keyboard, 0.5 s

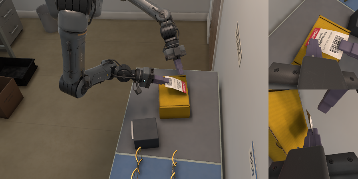R 65 989 1005, 95 31 -3, 31 -95 -1, 0. L 140 972 1046, 23 67 -71, -95 0 -30, 0. Base. Camera 1142, -6 72 70, 100 9 0

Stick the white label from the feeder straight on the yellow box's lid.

R> a11 f41 x1 L> d1 f33 s40
